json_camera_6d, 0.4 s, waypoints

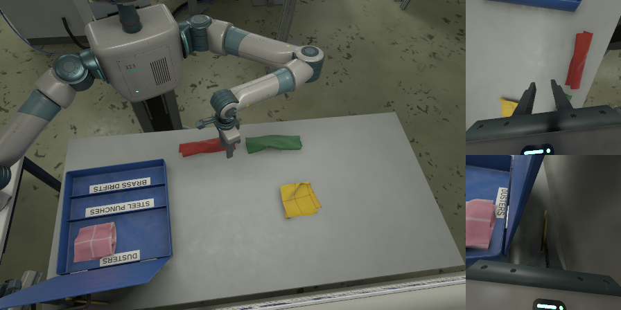R -569 507 1000, 70 43 57, -7 84 -54, 11. L -23 -19 1078, 0 52 86, -45 -76 46, 40. Base. Camera 2045, 4 -45 -89
{"right": {"position": [-0.569, 0.507, 1.000], "rotation": [0.707, -0.342, -0.620, -0.072, 0.837, -0.543], "gripper": 0.011}, "left": {"position": [-0.023, -0.019, 1.078], "rotation": [-0.892, 0.388, -0.232, -0.452, -0.762, 0.464], "gripper": 0.040}, "base": [0.000, 0.000, 0.000]}

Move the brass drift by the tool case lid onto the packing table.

{"right": {"position": [-0.688, 0.434, 0.989], "rotation": [0.637, -0.068, -0.768, -0.521, 0.697, -0.493], "gripper": 0.000}, "left": {"position": [-0.023, -0.020, 1.078], "rotation": [-0.892, 0.388, -0.232, -0.452, -0.762, 0.464], "gripper": 0.040}, "base": [0.000, 0.000, 0.000]}
